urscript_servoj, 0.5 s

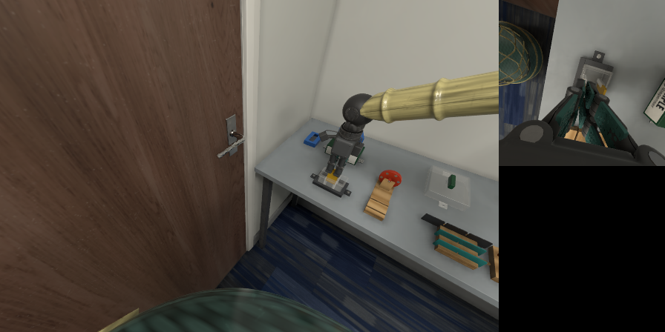R joints 126 23 48 105 -60 -60 -13, 711 -38 96, 0 1 -100, 97 -26 0, 3. Torso joints 529. Camera 126 34 583, 67 30 -68, 41 -91 0
servoj([2.2027, 0.4015, 0.8458, 1.8298, -1.0469, -1.0527, -0.2354])
rq_move(247)
set_torso([0.529])

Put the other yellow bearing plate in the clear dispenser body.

servoj([2.1693, 0.3964, 0.8344, 1.8326, -1.0815, -1.0229, -0.2175])
rq_move(255)
